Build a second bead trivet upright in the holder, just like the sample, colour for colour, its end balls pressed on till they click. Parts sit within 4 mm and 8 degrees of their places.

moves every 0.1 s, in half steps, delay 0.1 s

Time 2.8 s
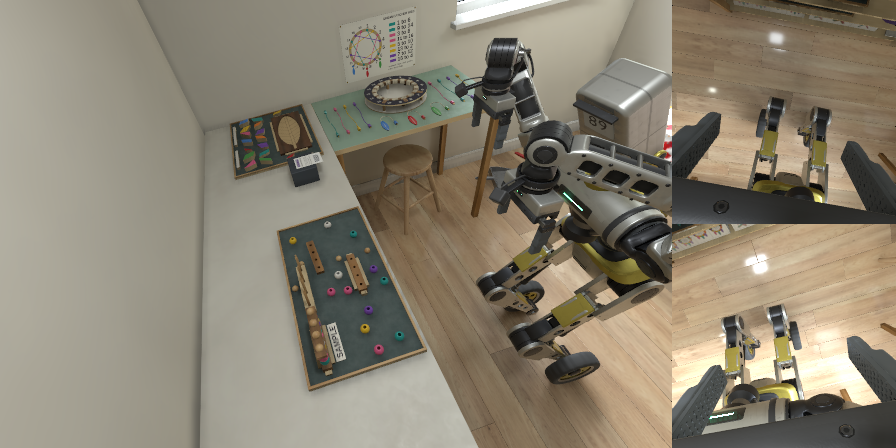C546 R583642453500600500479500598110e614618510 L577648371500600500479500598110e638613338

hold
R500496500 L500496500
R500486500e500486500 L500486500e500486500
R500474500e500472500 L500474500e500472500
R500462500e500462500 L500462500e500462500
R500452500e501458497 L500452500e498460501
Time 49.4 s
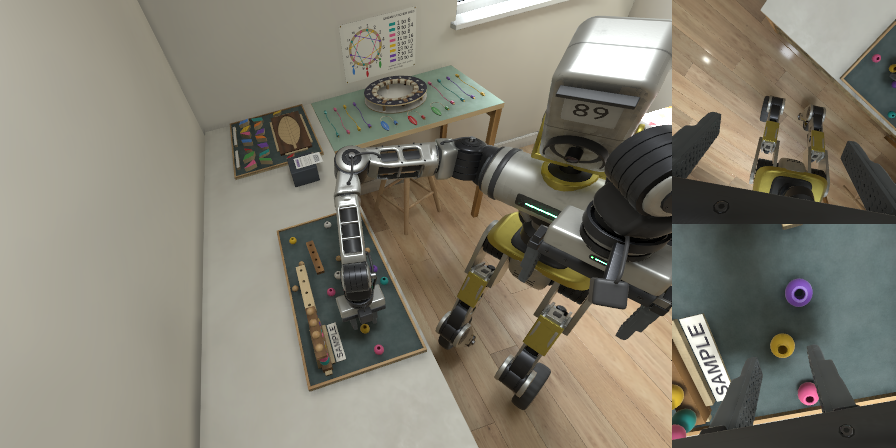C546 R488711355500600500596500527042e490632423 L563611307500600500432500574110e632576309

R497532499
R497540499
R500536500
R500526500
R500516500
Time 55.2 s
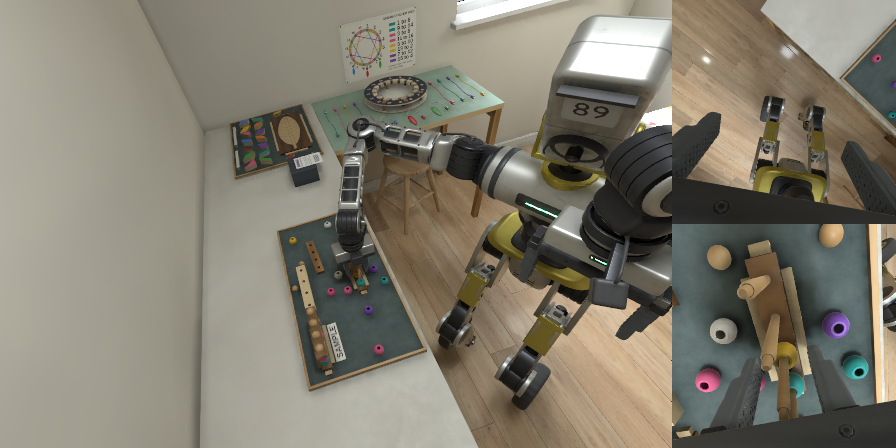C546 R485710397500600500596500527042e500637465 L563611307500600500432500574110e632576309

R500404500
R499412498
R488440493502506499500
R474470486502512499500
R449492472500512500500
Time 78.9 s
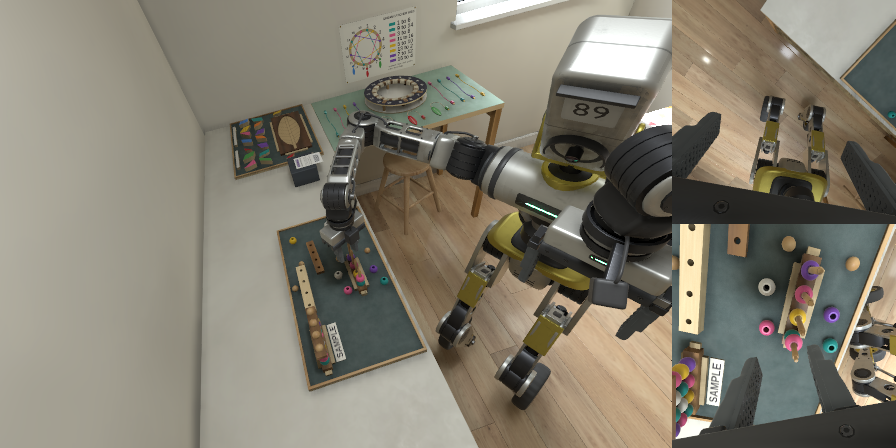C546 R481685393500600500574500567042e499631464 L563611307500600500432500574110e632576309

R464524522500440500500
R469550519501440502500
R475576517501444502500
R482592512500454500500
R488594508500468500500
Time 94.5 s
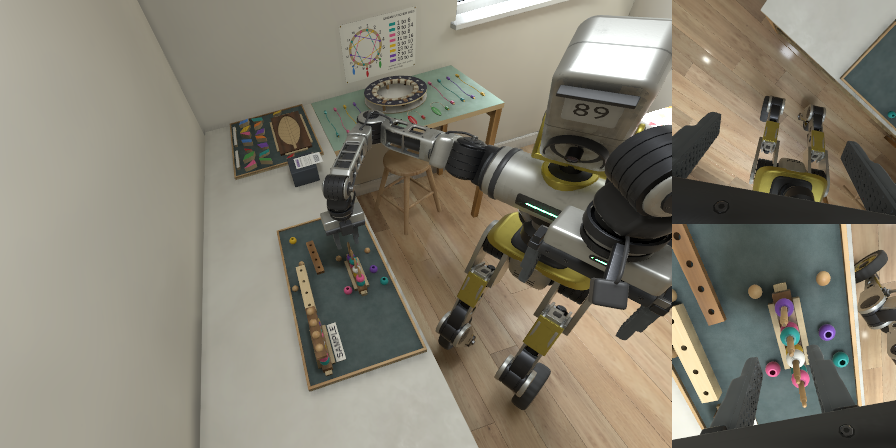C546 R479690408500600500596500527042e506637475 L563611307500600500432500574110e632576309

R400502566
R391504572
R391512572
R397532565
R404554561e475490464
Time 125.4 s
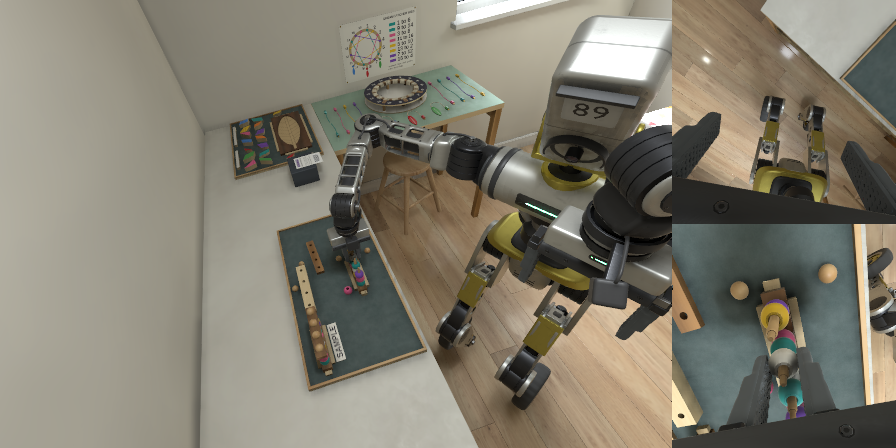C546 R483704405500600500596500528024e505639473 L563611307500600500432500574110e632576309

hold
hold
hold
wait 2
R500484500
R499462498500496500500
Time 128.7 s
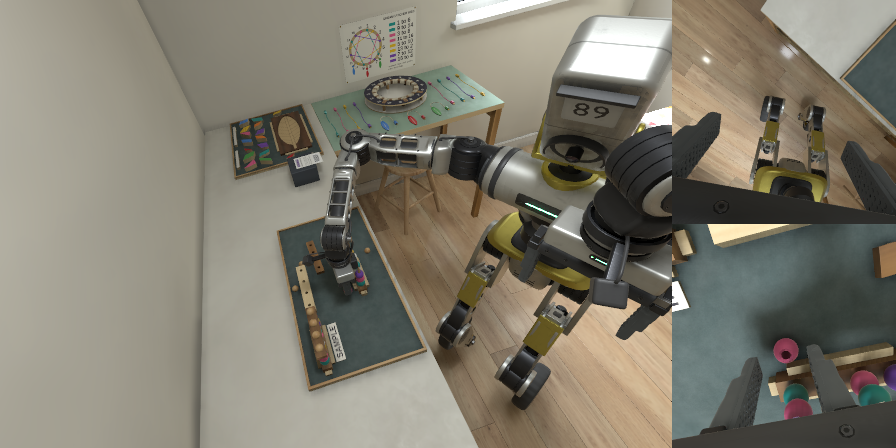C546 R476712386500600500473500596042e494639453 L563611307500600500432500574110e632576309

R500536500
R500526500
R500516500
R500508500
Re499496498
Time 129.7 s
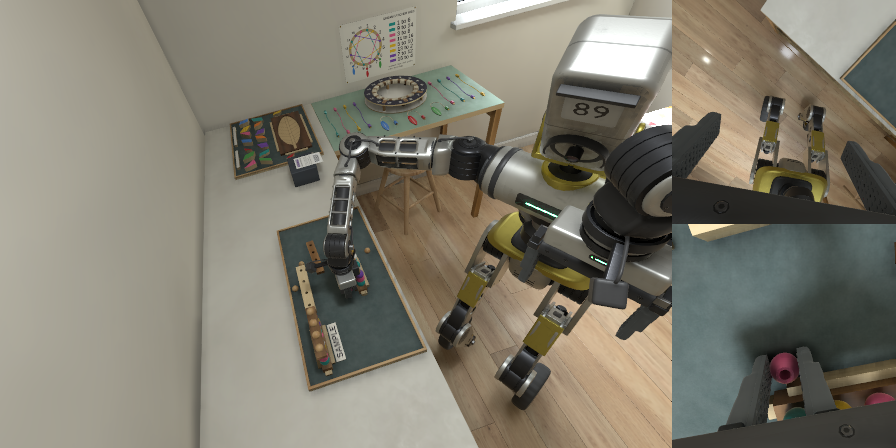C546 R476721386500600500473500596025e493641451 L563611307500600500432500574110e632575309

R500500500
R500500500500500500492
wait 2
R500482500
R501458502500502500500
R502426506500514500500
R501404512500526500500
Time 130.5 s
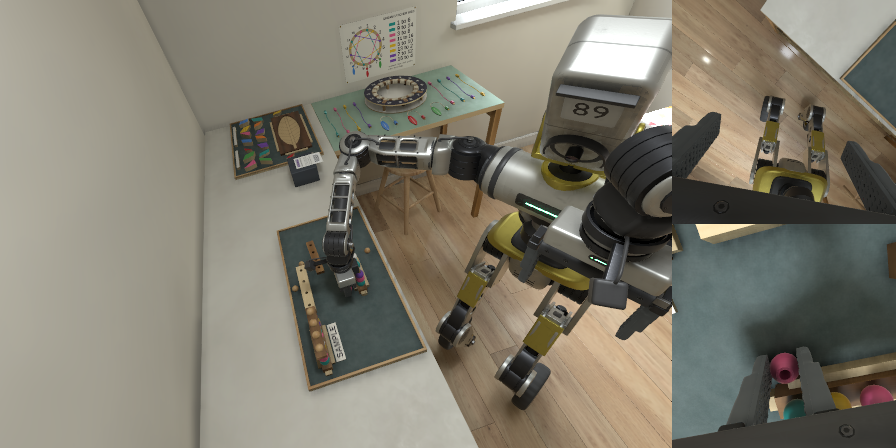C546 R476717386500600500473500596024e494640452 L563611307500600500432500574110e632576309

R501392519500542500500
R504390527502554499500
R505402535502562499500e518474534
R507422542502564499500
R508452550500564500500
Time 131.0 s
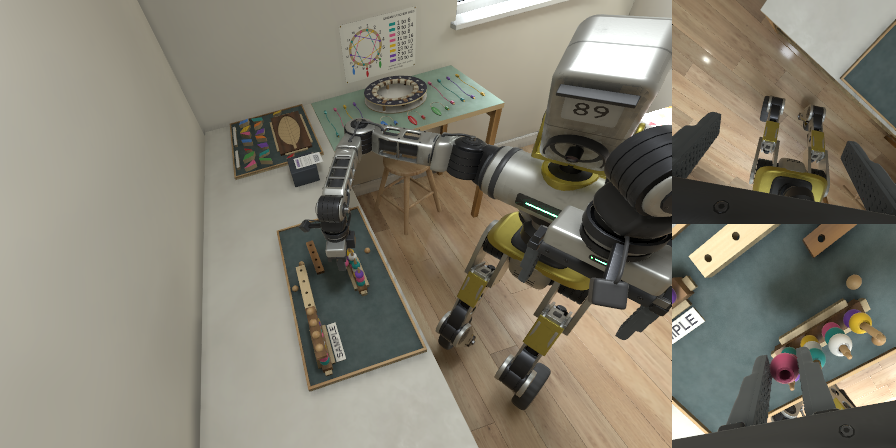C546 R477690392500600500514500599024e498634461 L563611307500600500432500573110e632576309

R508480555500562500500
R507496556500564500500
R506500554502564499500
R507500549502564499500
R507502542500562500500
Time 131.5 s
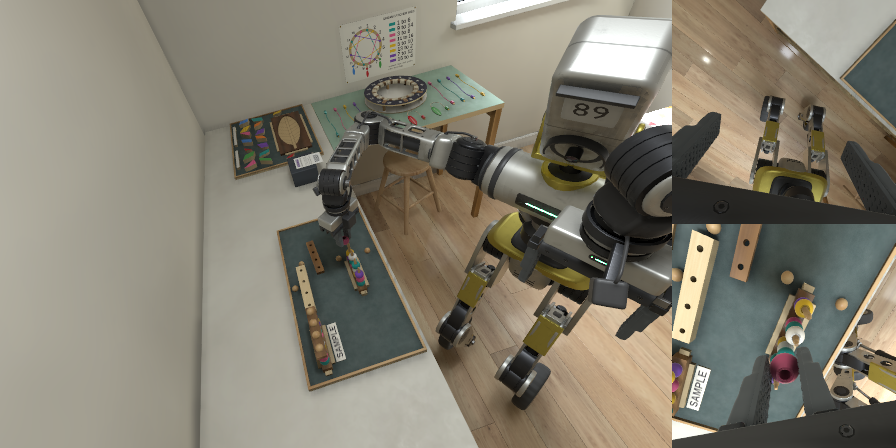C546 R479683404500600500562500578024e505636473 L563611307500600500432500574110e632576309

R504506534500560500500
R502512525500554500500
R502522518500540500500
R502528511500526500500
R501520504
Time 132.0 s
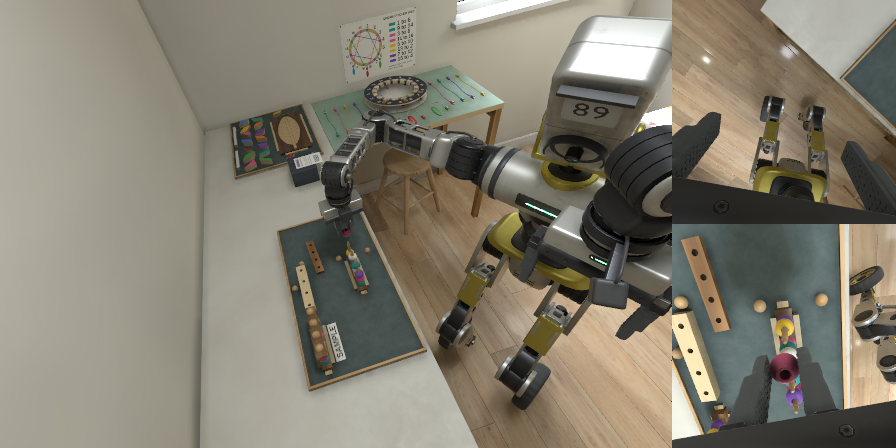C546 R480686414500600500595500533024e510639479 L563611307500600500432500574110e632576309

R500506500500504500500
R500500500
hold
hold
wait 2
R499512498
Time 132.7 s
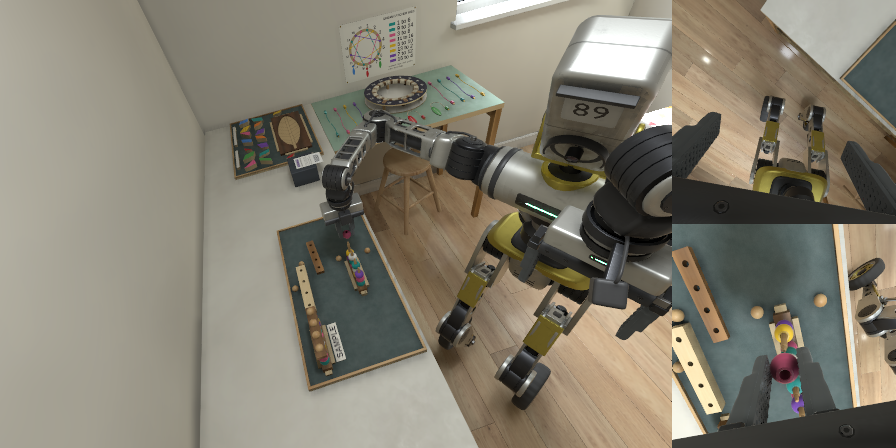C546 R480688415500600500596500527024e510640480 L563611307500600500432500574110e632576309

R499526498
R499530498
R500526500
R500524500
R500528500
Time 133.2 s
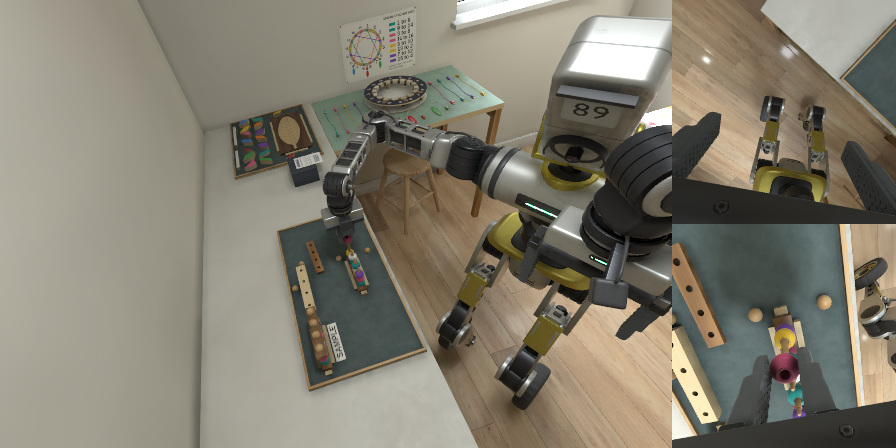C546 R480694415500600500596500527024e510640480 L563611307500600500432500574110e632576309

R500540500
R501548502
R500538500
R500522500
R500508500
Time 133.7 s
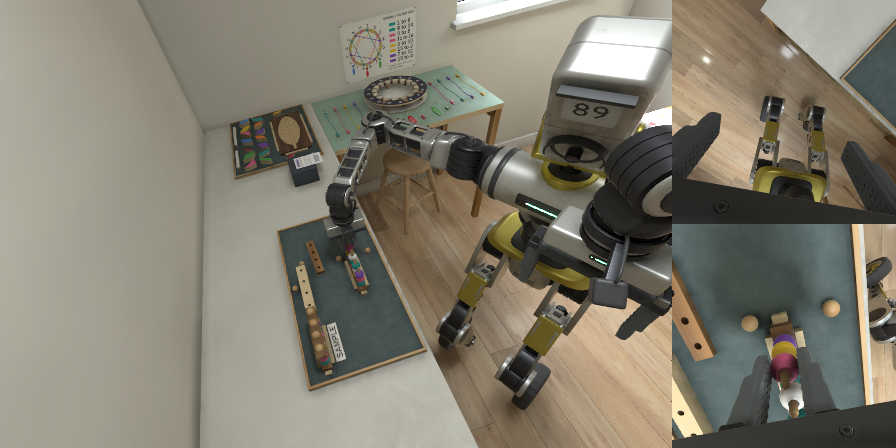C546 R480704415500600500596500527024e510641479 L563611307500600500432500574110e632576309

R500502500500500500518
hold
hold
hold
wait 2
R500482500
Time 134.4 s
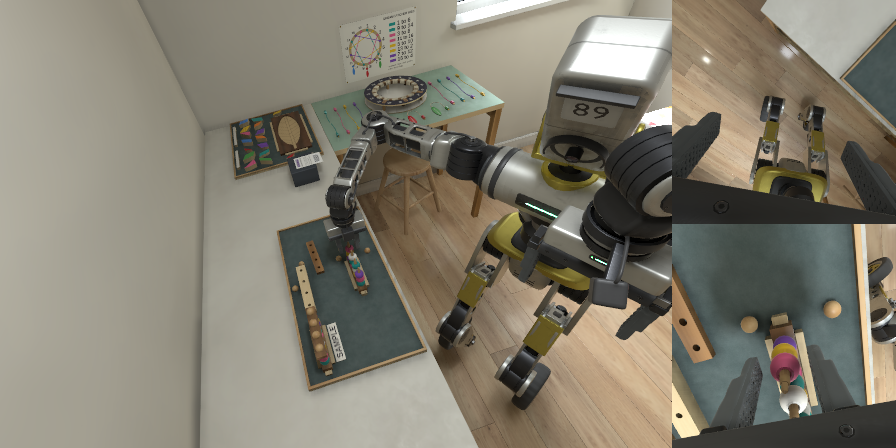C546 R480705415500600500596500527042e510641479 L563611307500600500432500574110e632576309

R500462500
R500438500
R498428501
R489444502500494500500
R477472506500490500500
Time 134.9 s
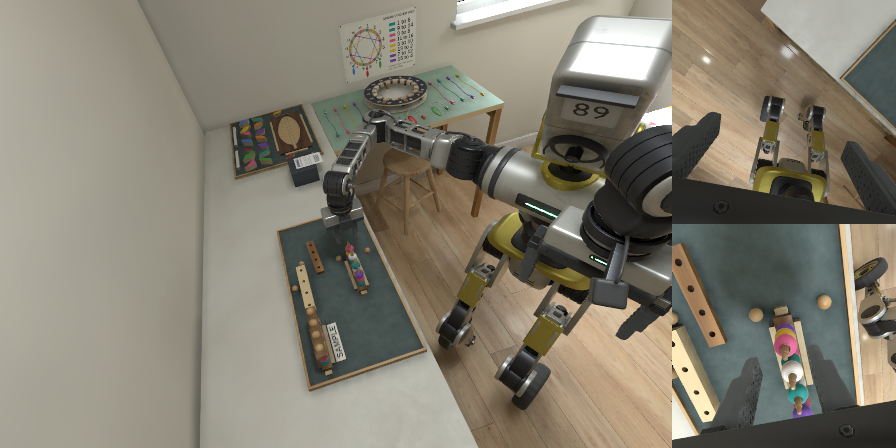C546 R480691415500600500596500527042e511640480 L563611307500600500432500574110e632576309

R446494513500492500500
R419508519500496500500
R402530523
R400554524500498500500
R413578521e474492465 Le500500500
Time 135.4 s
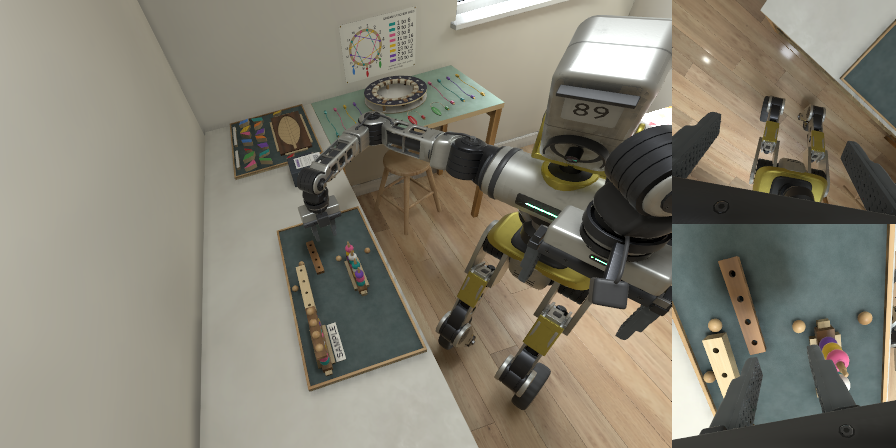C546 R461693419501600500595500532042e507639476 L563611307500600500432500574110e632576309

R434588516
R461572510
R486552505
R497524502
R500508500
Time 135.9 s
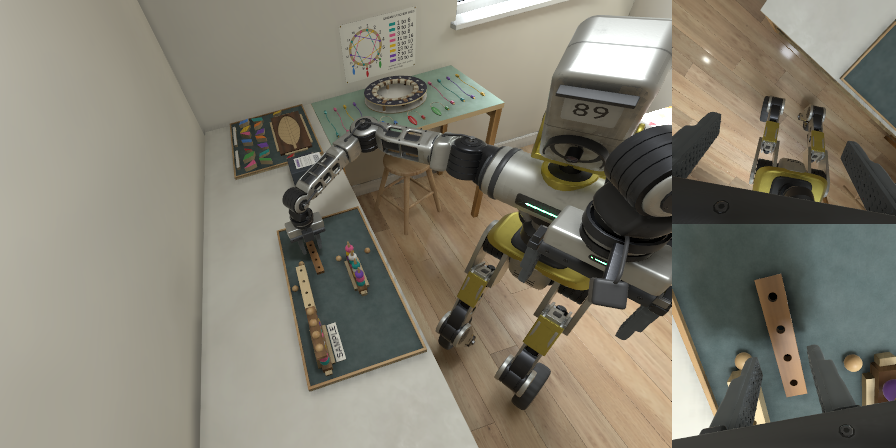C546 R449711422501600500594499533042e502639468 L563611307500600500432500574110e632576309

hold
hold
hold
R502518499
R502534499
R502542499
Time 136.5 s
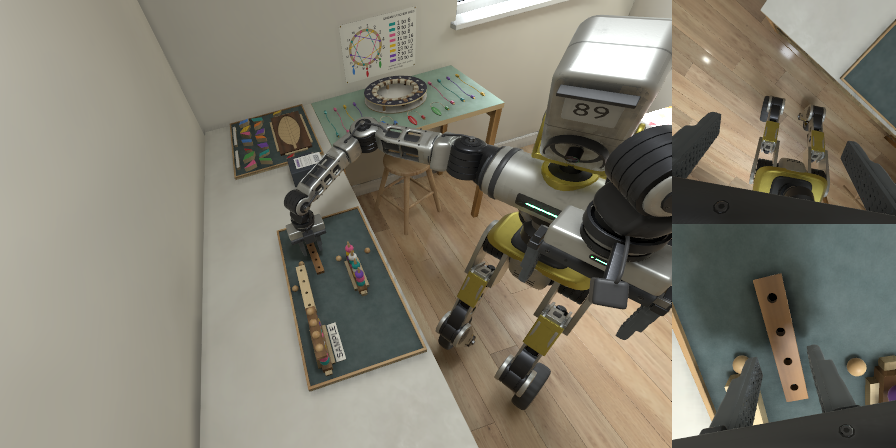C546 R449714422500600500594500533042e501639468 L563611307500600500432500574110e632576309

R500538500
R498528501
R500516500
R500506500
R500502500
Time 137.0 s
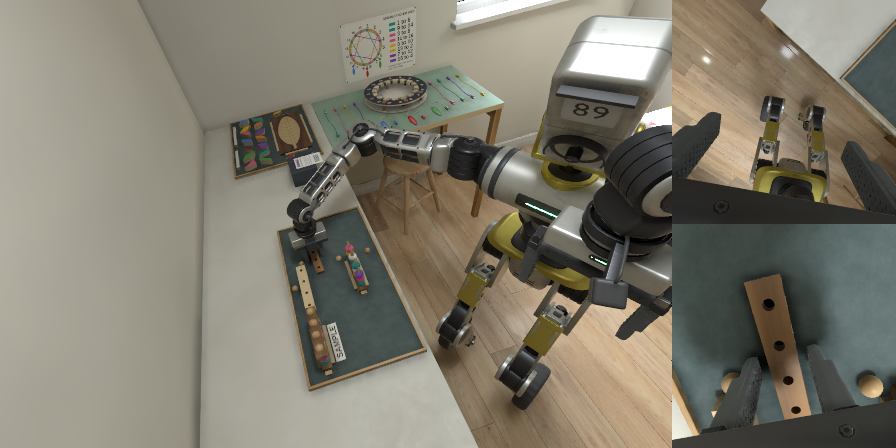C546 R449721422500600500594500533042e500641466 L563611307500600500432500574110e632576309

hold
R500500500500502500475
hold
R500500500500500500500
hold
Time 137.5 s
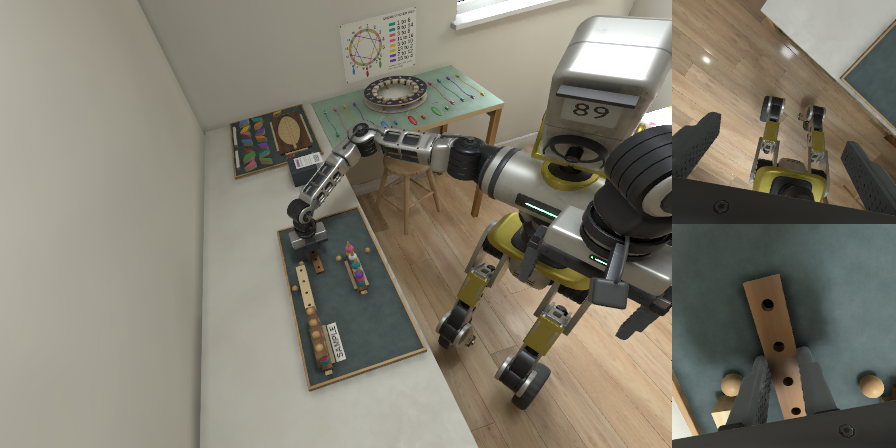C546 R449721422500600500595500532025e500641466 L563611307500600500432500574110e632576309

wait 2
R500482500500500500490
R502458499
R508426497500504500500
R518404490500508500500
R539396476500508500500
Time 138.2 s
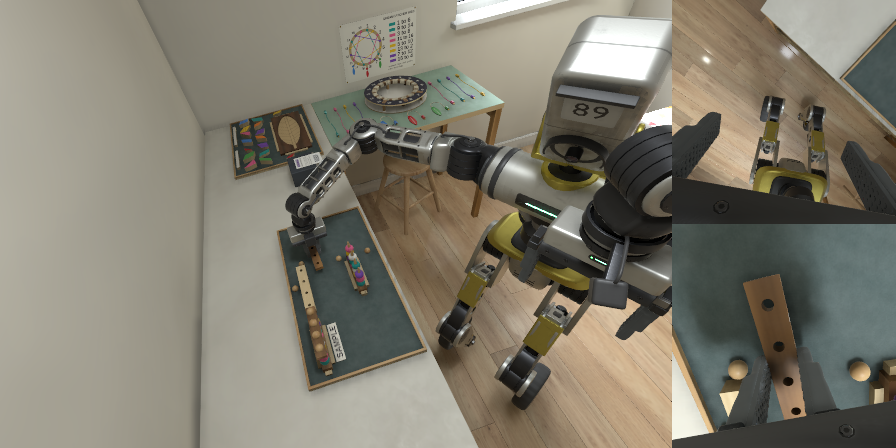C546 R450715422500600500595500532025e502640469 L563611307500600500432500574110e632576309

R560402464502506499500
R583424451
R597448444
R602474440
R597492444
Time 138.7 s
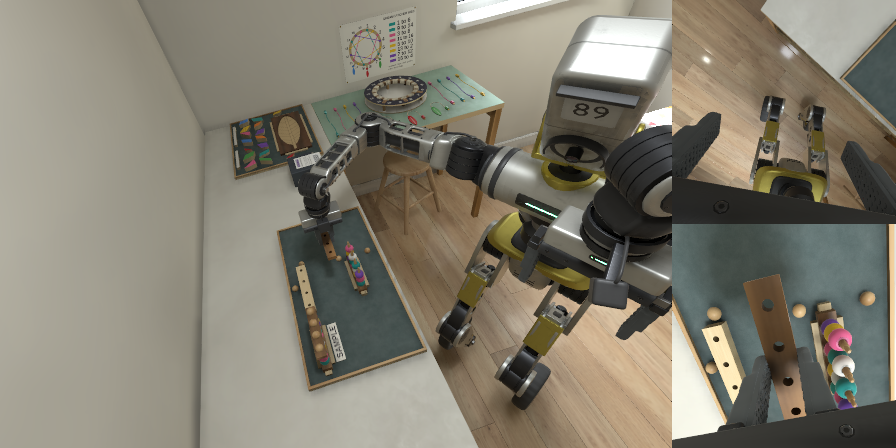C546 R467690411499600500596501527025e505638473 L563611307500600500432500574110e632576309

R574510457
R549518472e496492491
R524516486
hold
hold
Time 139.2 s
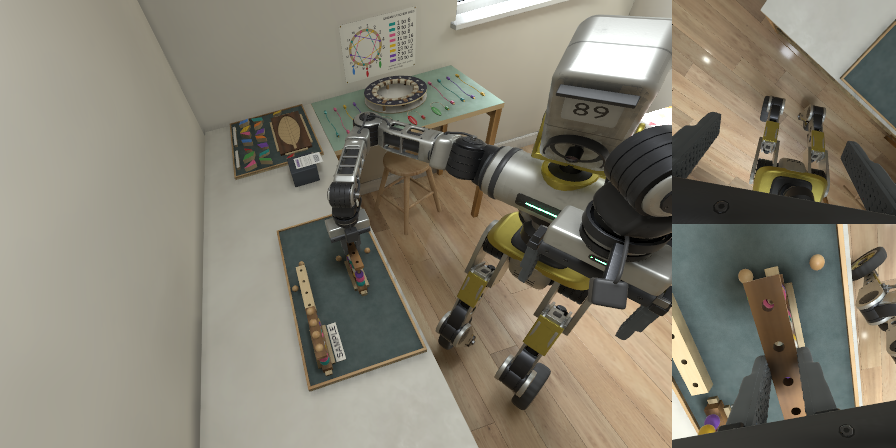C546 R484691402500600500596500527025e503636471 L563611307500600500432500574110e632576309

hold
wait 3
R500502500
R500506500
R499510498
R499512498
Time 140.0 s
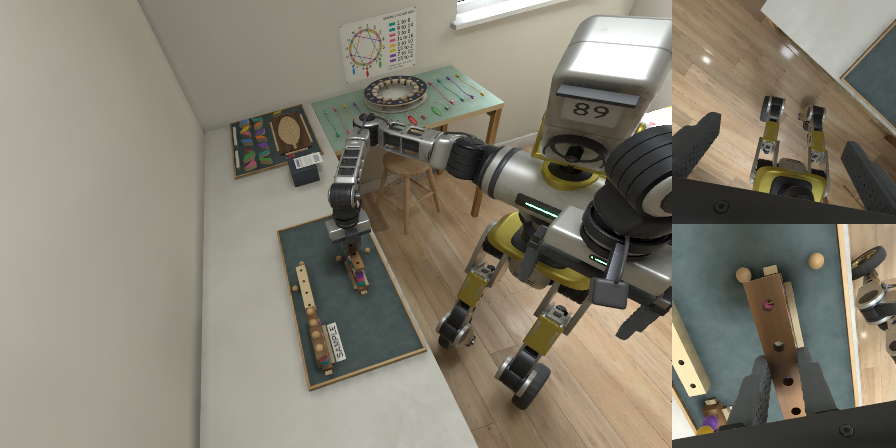C546 R484692401500600500596500527025e503636471 L563611307500600500432500574110e632576309

R500512500
R500512500
R500512500
R500512500
R500510500
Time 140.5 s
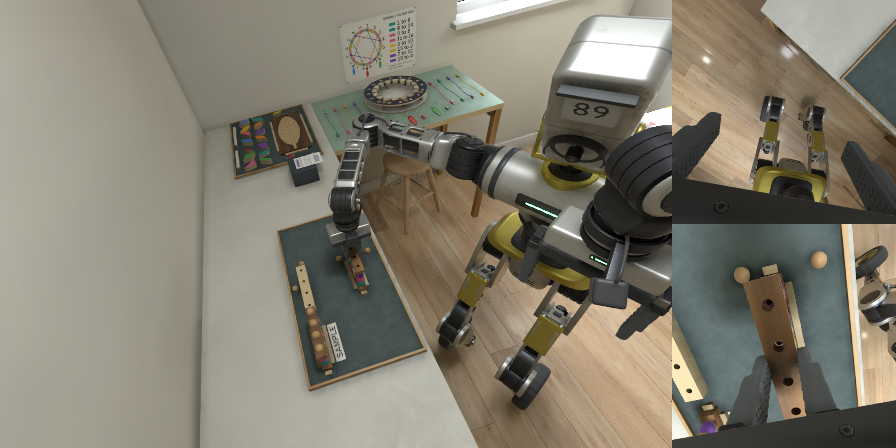C546 R484696401500600500596500527025e503637471 L563611307500600500432500574110e632576309

R500510500
R500510500
R500508500
R500508500
R500510500
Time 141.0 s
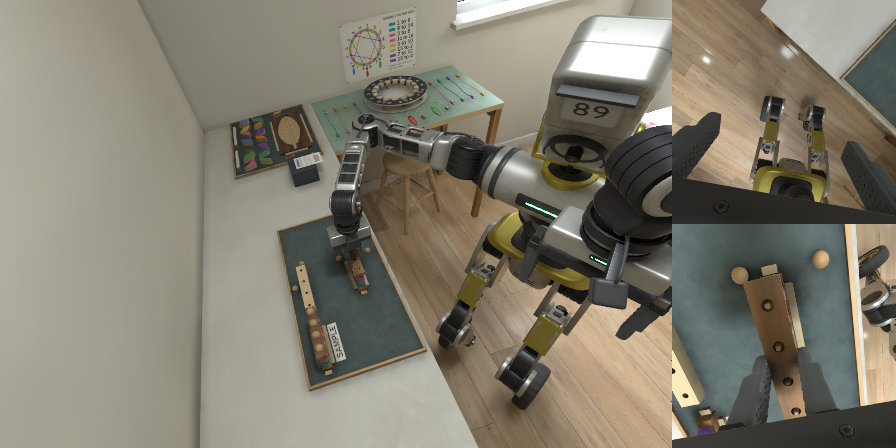C546 R484698401500600500596500527025e503637470 L563611307500600500432500574110e632576309

R500508500
R500504500
hold
hold
R500500500500500500511
hold
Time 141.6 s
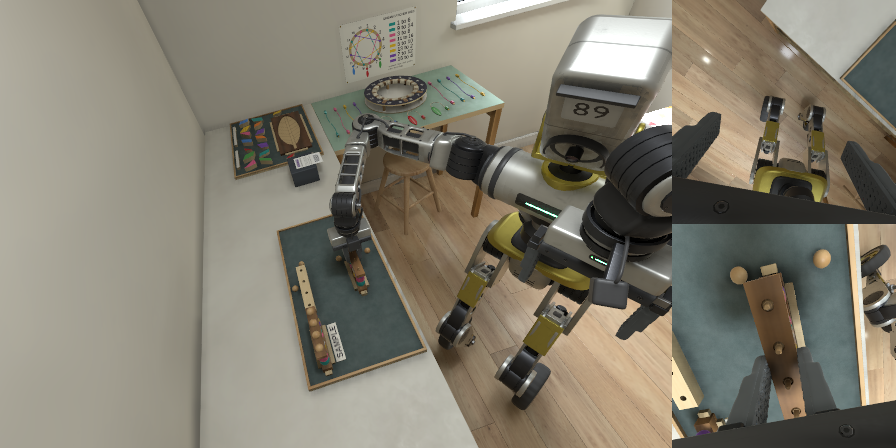C546 R484700401500600500596500527025e503638470 L563611307500600500432500574110e632576309

hold
hold
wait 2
R500484500
R501464502500502500500
R503448505500506500500
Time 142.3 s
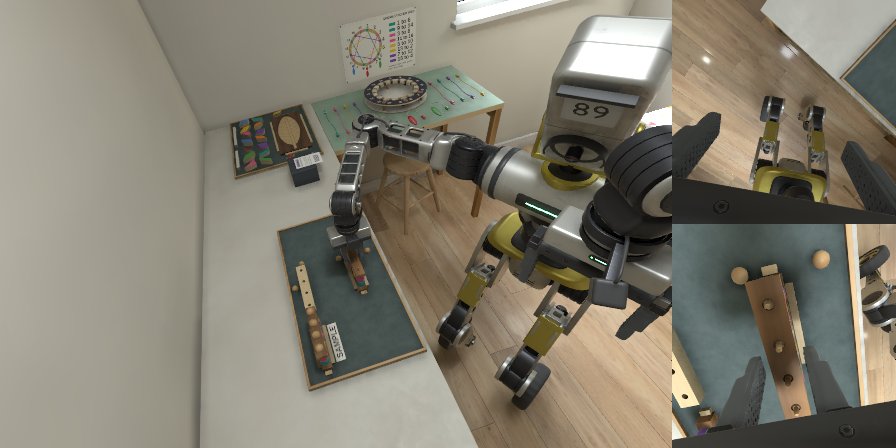C546 R484697401500600500596500527036e503637470 L563611307500600500432500574110e632576309

R504444509500514500500
R509462520500528500500
R514484534500542500500
R521498549500554500500
R526500560500560500500
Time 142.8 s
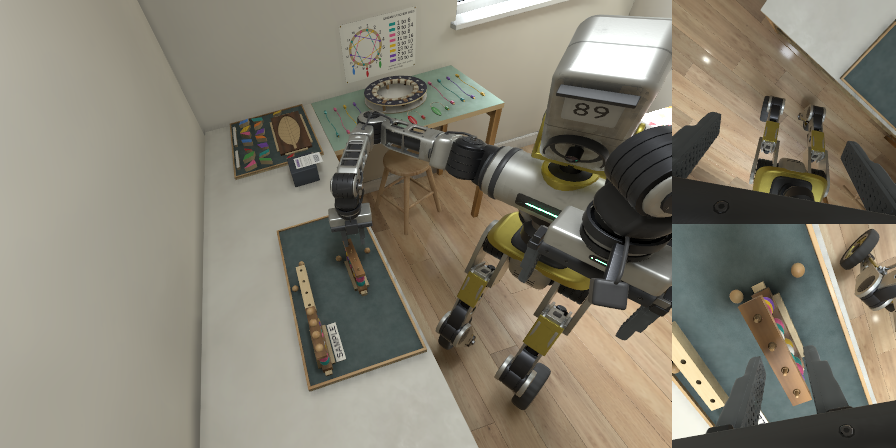C546 R486688406500600500600500508036e506638475 L563611307500600500432500574110e632576309

R527504561500562500500
R525514558502560499500
R520538547502552499500e546528536
R515564533500542500500
R508584519500526500500
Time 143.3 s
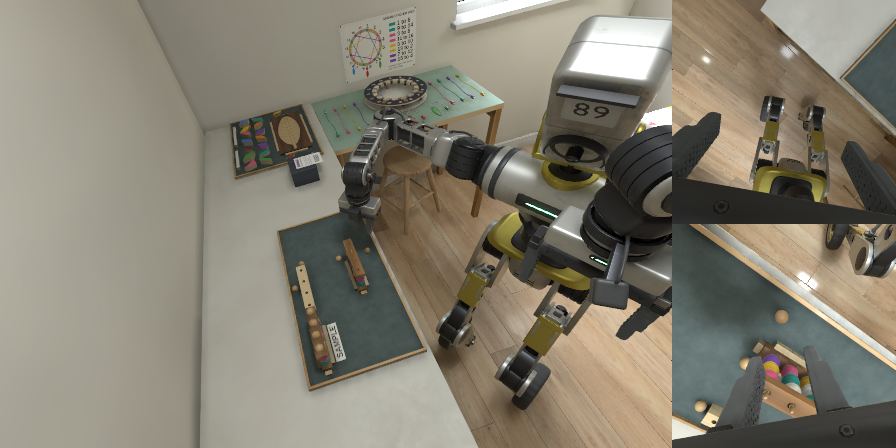C546 R493694422500600500588500452036e519644487 L563611307500600500432500573110e632576309

R505592511500512500500
R502574503500504500500
R500548500
R499522498
hold
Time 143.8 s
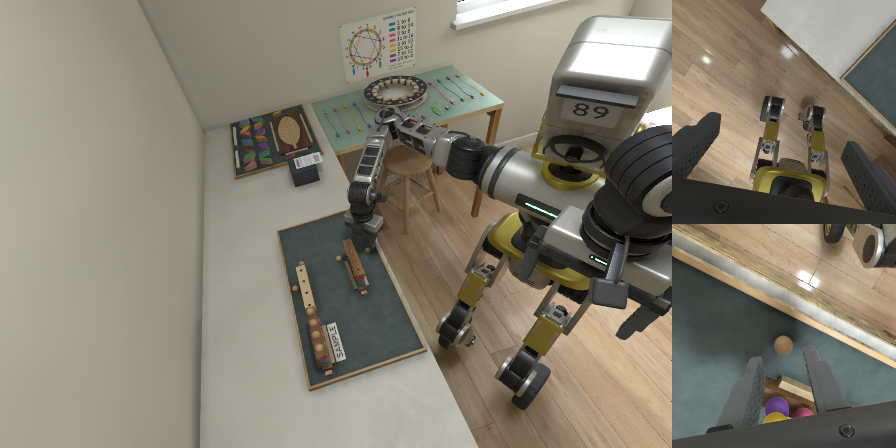C546 R493712423500600500583500444036e521645489 L563611307500600500432500574110e632576309

hold
R501500502
hold
R500500500
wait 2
R500516500
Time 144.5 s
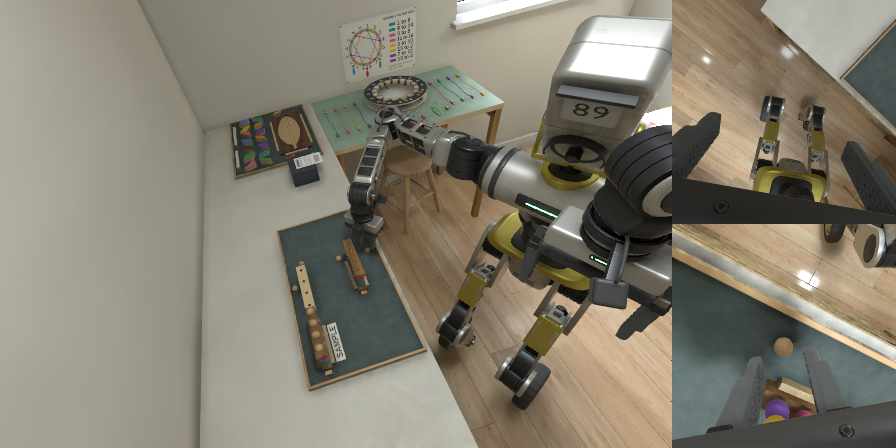C546 R494712424500600500583500444036e521644489 L563611307500600500432500574110e632576309

R500532500
R499536498
R499532498
R500524500
R501516502
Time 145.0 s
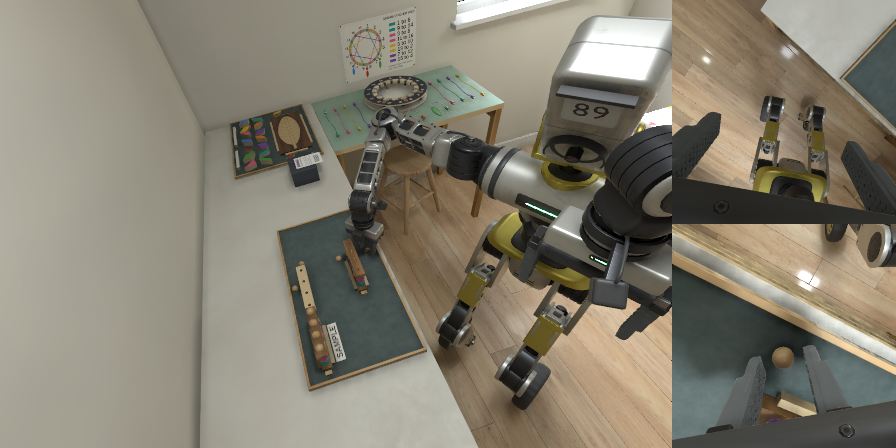C546 R493719423500600500583500444036e519644487 L563611307500600500432500574110e632576309

R500508500
hold
hold
R500498500500500500473
hold
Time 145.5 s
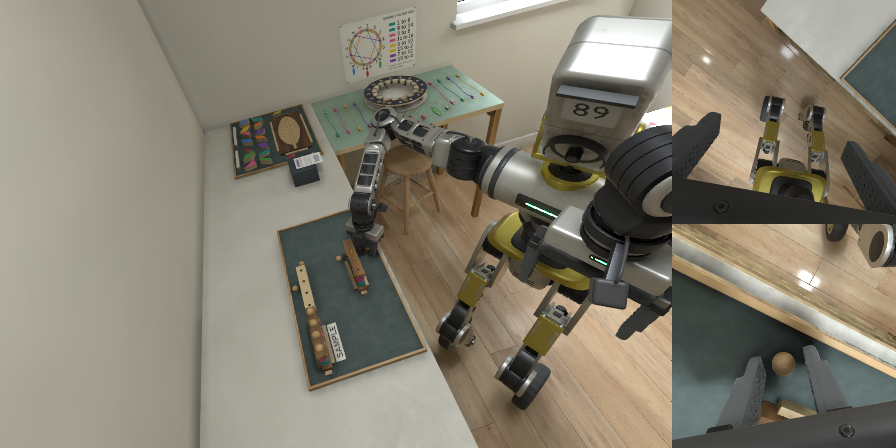C546 R493721423500600500583500444030e519644487 L563611307500600500432500574110e632576309

hold
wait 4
R500484500
R500464500e513508508
R501434497500498500500e515510511
R497410492500494500500e508508504
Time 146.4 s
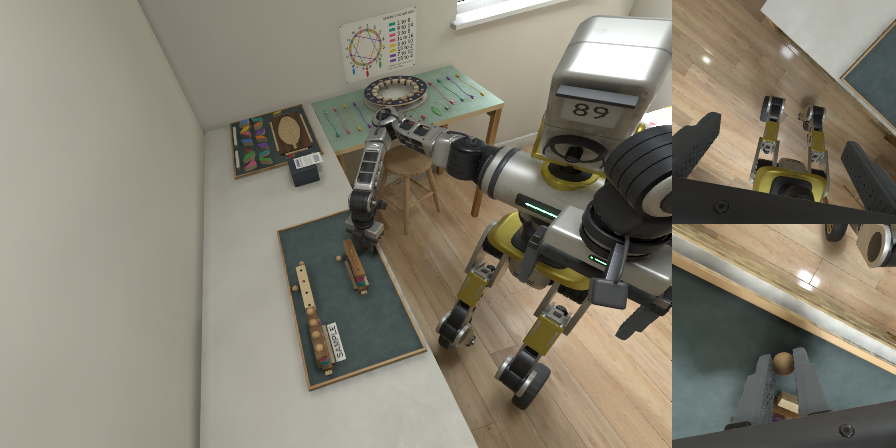C546 R493717423500600500583500444018e520644488 L563611307500600500432500574110e632576309

R497398478502482499500
R492398460502468499500
R489412437502452499500
R486432422500444500500
R484462412500440500500
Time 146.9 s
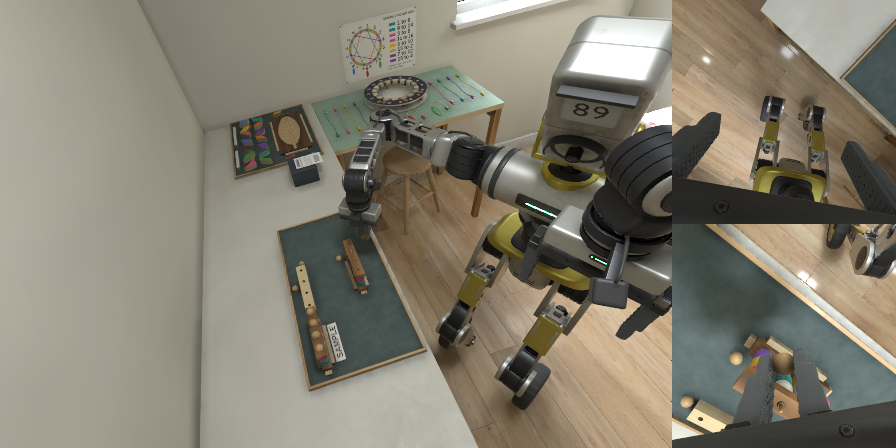C546 R492693415500600500593500464018e514642483 L563611307500600500432500574110e632576309

R484486409500440500500
R485498418499442498500
R488502433497448499500e466476443
R493510454498462501500e478482457
R494516473498478501500
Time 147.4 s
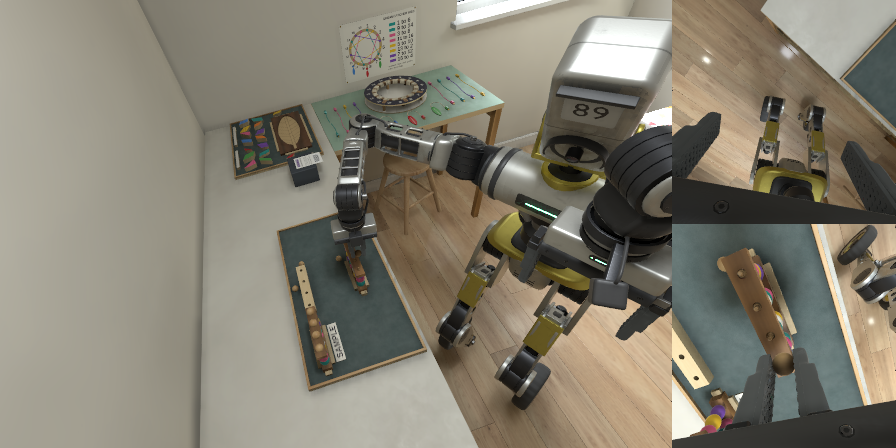C546 R488688393501600500599499517018e499634465 L563611307500600500432500574110e632576309

R497514488500490500500
hold
hold
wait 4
R499502498
R501506497
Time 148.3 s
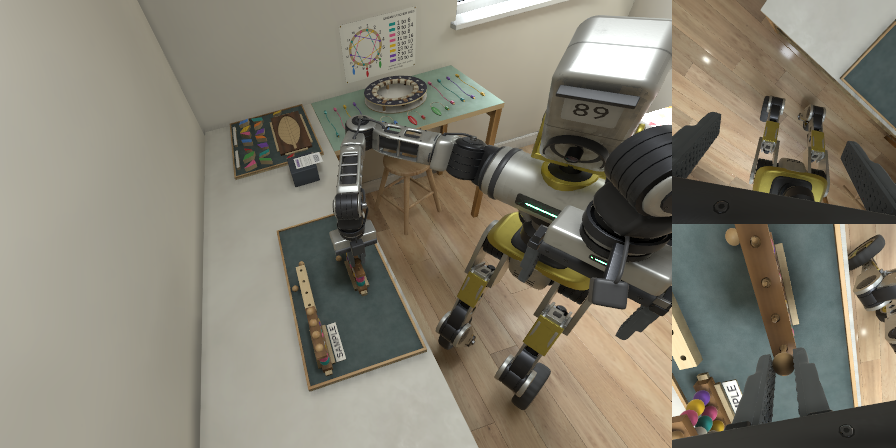C546 R487690390500600500596500527018e498633461 L563611307500600500432500574110e632576309

R501510497
R501512497
R499512498
R500512500
R500512500
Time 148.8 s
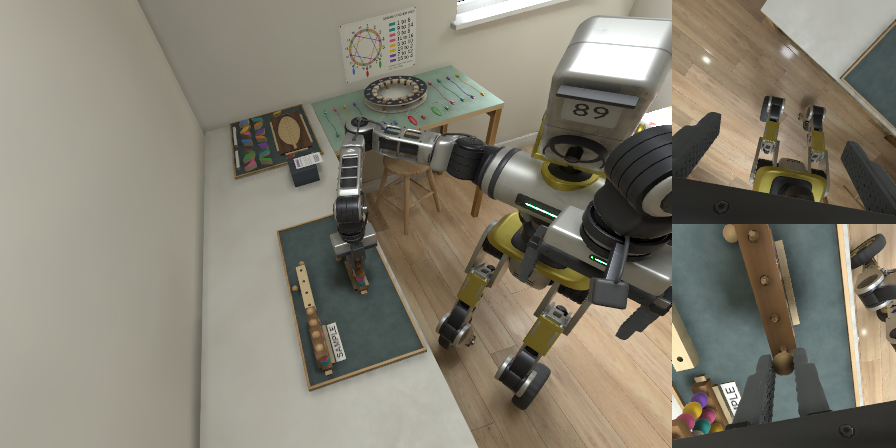C546 R487693389500600500596500527018e497633460 L563611307500600500432500574110e632576309

R500512500
R500510500
R500510500
R500512500
R501514502
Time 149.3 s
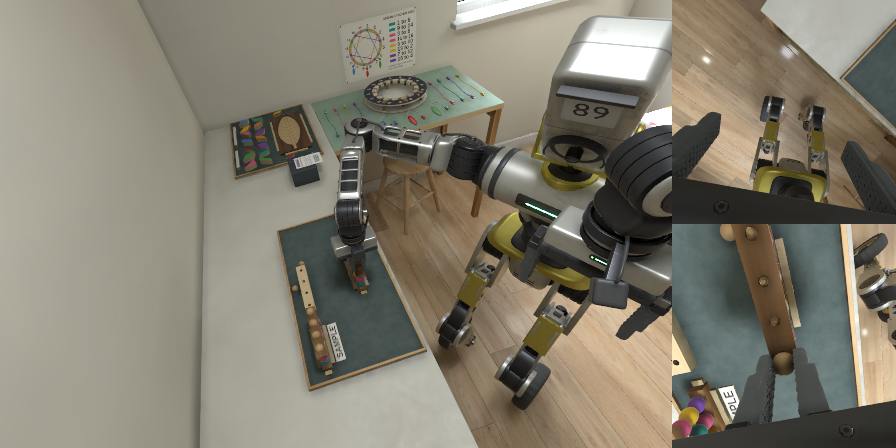C546 R487695389500600500596500527018e497634460 L563610307500600500432500574110e632576309

R501516502
R499520503
R499520503
hold
hold
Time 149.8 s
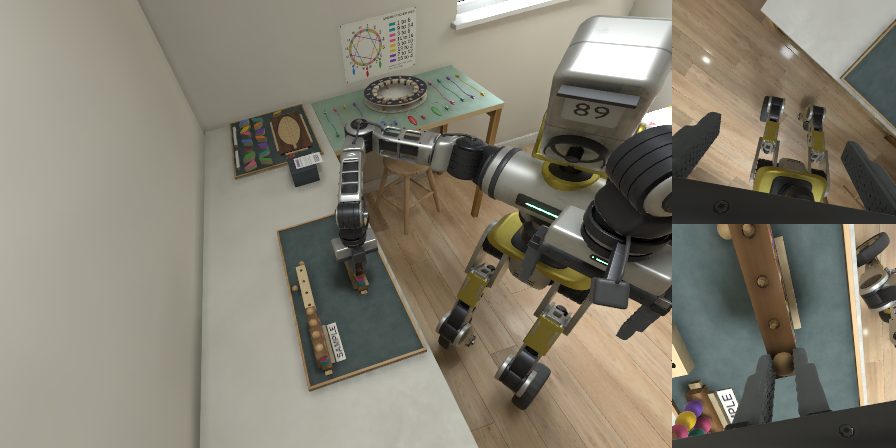C546 R487697389500600500596500527018e497634460 L563611307500600500432500574110e632576309

hold
R500506500
R501500502500500500518
hold
R500498500
hold
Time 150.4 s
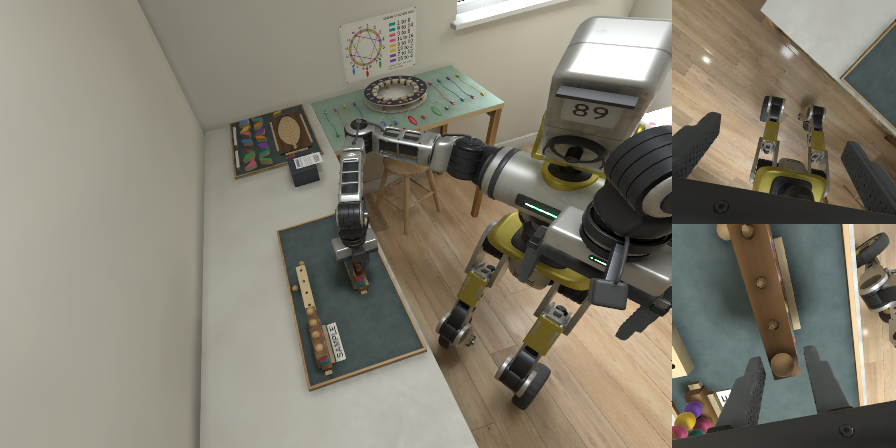C546 R487697389500600500596500527036e497635460 L563611307500600500432500573110e632576309

hold
hold
R500484500
R498468501
R497462502
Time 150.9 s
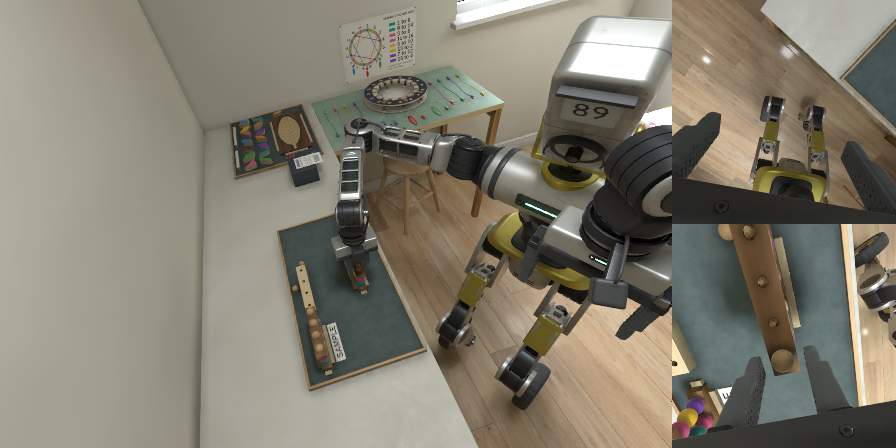C546 R487695389500600500596500527036e497634460 L563611307500600500432500574110e632576309

R493466505
R475478512
R452494525
R426502541
R407504551
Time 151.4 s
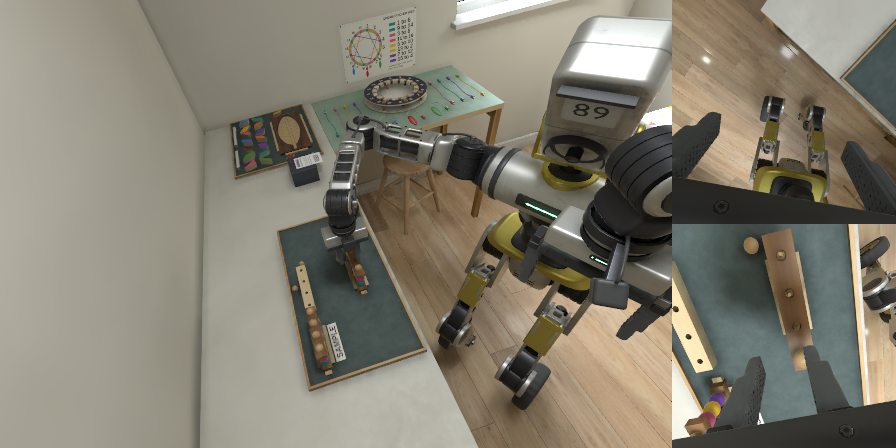C546 R480689393500600500596500527036e498634462 L563611307500600500432500574110e632576309

R397512555e505498507
R397524555
R404544551
R412564548
R417576545
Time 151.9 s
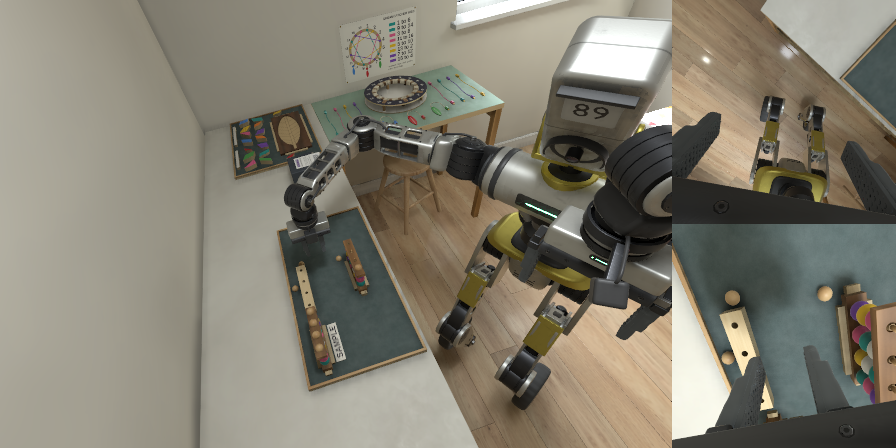C546 R456694406500600500596500527036e499635464 L563611307500600500432500574110e632576309

R423578540
R443566529
R462546519
R481522508
hold
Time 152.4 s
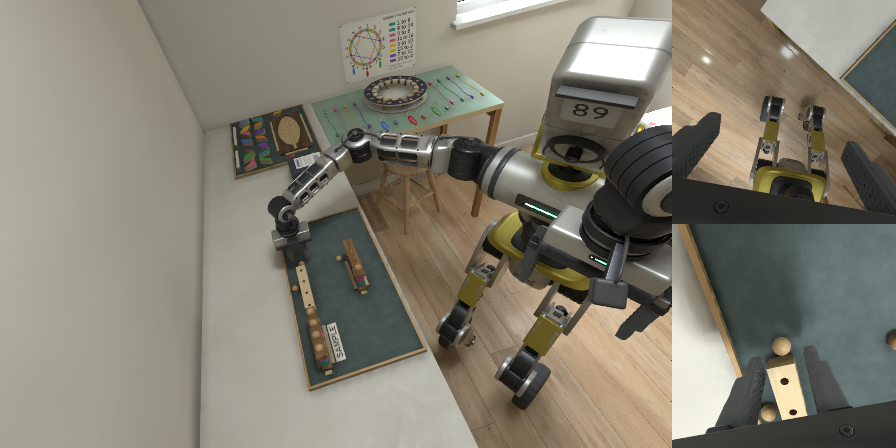C546 R438712416500600500596500527036e495639457 L563611307500600500432500574110e632576309

R500500500
hold
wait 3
R500516500
R500532500
R500538500
